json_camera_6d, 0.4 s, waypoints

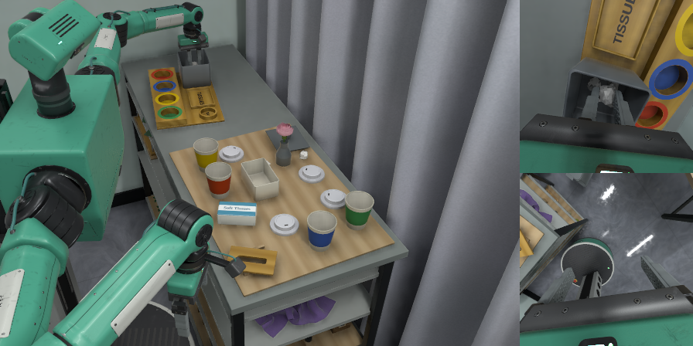R -127 249 998, -2 78 63, -19 61 -77, 110. L -261 -439 2108, -1 78 63, -94 20 -27, 24. Base. Camera 1080, 1 -78 -63
{"right": {"position": [-0.127, 0.249, 0.998], "rotation": [0.982, 0.131, -0.136, -0.189, 0.613, -0.767], "gripper": 0.110}, "left": {"position": [-0.261, -0.439, 2.108], "rotation": [0.338, 0.593, -0.731, -0.941, 0.202, -0.272], "gripper": 0.024}, "base": [0.000, 0.000, 0.000]}

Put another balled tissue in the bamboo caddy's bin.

{"right": {"position": [-0.127, 0.249, 0.998], "rotation": [0.982, 0.132, -0.136, -0.189, 0.614, -0.766], "gripper": 0.110}, "left": {"position": [-0.261, -0.402, 2.138], "rotation": [0.336, 0.591, -0.734, -0.942, 0.212, -0.260], "gripper": 0.019}, "base": [0.000, 0.000, -0.001]}
